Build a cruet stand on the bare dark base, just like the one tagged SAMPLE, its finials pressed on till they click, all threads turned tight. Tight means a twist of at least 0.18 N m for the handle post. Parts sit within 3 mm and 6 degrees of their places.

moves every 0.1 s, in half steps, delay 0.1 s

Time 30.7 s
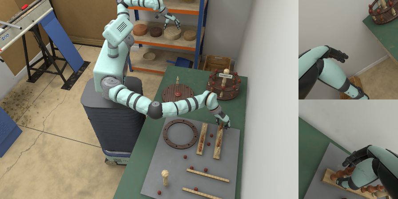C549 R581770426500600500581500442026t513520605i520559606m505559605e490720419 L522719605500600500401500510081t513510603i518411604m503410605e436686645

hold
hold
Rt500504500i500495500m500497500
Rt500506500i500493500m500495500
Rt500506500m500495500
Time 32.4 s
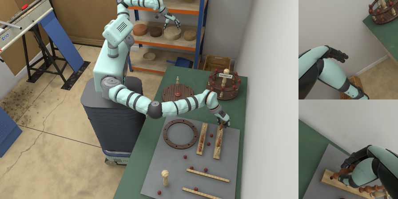C549 R581765426500600500581500442012t512527604i520551606m505552605e489717419 L522719606500600500401500510081t513510603i518411604m503410605e435686645

Rt501508498m500497499
Ri499495498
R496496502t501505499i499496499m500499500
R491484508t501504499i499497499
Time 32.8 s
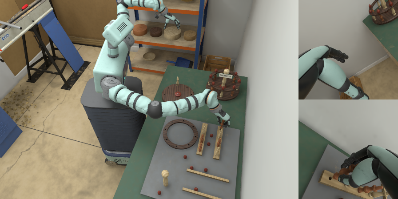C549 R581765426500600500581500442012t512527605i520551606m506552605e489717419 L522719605500600500401500510081t513510603i518411604m503410605e436686645

R480472519501496497500
R463468542502492499500t501503499e484474483
R448472563500490500500i500497499m500499499
R438480578500490500500t501503499
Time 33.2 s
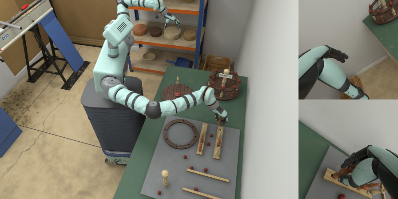C549 R576760433501600500584499445013t512526605i520551606m506552605e486712415 L522719605500600500401500510081t513510603i518411604m503410605e435686645

R432486585501490502500i500498499
R431492588501488502500t501506499i499497499
R431496588501488502500t502510497i499495498m500497499
R431498588501488502500t502513496i498493497m499495498
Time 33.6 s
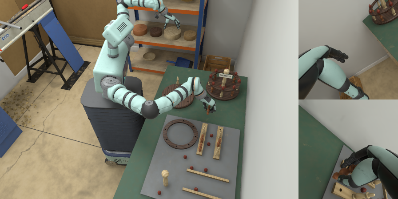C549 R561758451501600500588499452013t513526605i521551606m506552605e483708413 L522719606500600500401500510081t513510603i518411604m503410605e436686645

R431500588501488502500i498493498
R431498588501488502500
R429500589501488502500t502513496i499492497m500495498
R429500589501488502500i499491497
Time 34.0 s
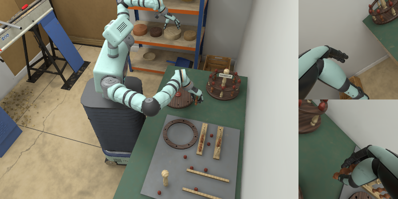C549 R546758470501600500592499460012t513527604i520551606m505552604e486705416 L522719606500600500401500510081t513510603i518411604m503410605e436686645

R431500588501490502500
R431500588501490502500
R431500588501488502500
R429502589501488502500t501512497i498493498m500496499
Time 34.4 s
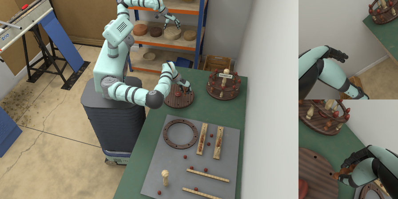C549 R531759490501600500595499468011t513527604i521551605m505552604e492701427 L522719606500600500401500510081t513510603i518411604m503410605e436686645

R431506588501488502500
R434512584501490502500t501511497
R436518579500492500500t501508498i499494498m500497499
R450528560t501506498i499495498m500498499
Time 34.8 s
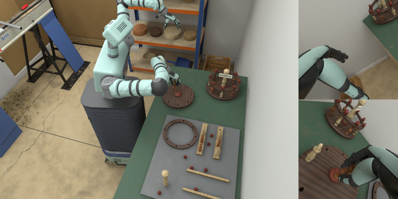C549 R518761506500600500597499475012t513527605i520551606m505552605e496697440 L522719606500600500401500510081t513510603i518411604m503410605e436686645

R466532538t501504499i499496499
R483520516503500501500t501504499m500499500
Rt501504499
Ri500496499
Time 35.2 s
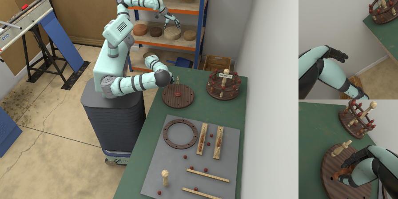C549 R511767516501600500597499477013t513526605i520551606m505552605e500697452 L522719606500600500401500510081t513510603i518411604m503410605e436686646

hold
Rt500503499i500497499m500500499
R497500499t500502499
R497504497
